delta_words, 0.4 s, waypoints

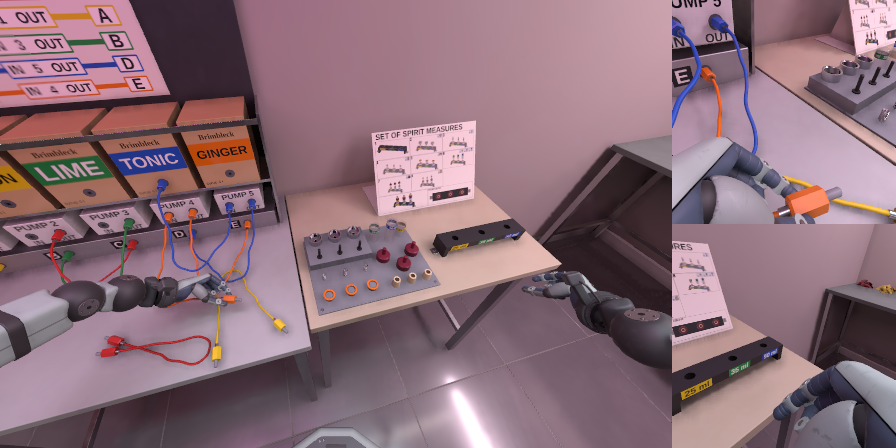R 416 456 276, -36 77 52, 82 0 57, 16, tips 13 19 105, 13 60 105, 6 36 62, -9 34 56. L -281 575 306, 73 65 -22, -7 -25 -97, 5, tips 12 -27 105, 13 -53 105, 6 -37 53, -9 -36 47. Base. Head 0 45. Camera 648, 0 71 71, 100 0 0

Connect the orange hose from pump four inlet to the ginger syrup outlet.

R right 0 open 1t500500500i500500500m500500500r500500501 L right 7 up 75 away 11 tipnear 10 ccw 25 tipright 3 close 5t501485495i502515495m500500500r500500500 B500500500
